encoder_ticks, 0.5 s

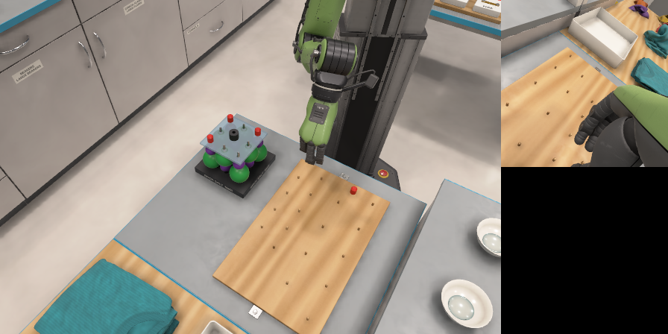R joints 1 10 126 -100 25, 427 -209 146, -12 9 -99, 92 -37 -15, 22, tips 15 28 124, 23 65 125, 6 65 125, -10 40 66. Torso joints 809. Base. Camera 1029 -322 843, -62 -5 -79, -8 100 0
2060,2157,3485,907,2336,22,15,28,124,23,65,125,6,65,125,-10,40,66,809,0,0,2048

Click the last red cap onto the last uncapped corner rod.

2008,2001,3410,1135,2073,22,15,28,124,23,65,125,6,65,125,-10,40,66,809,0,0,2048
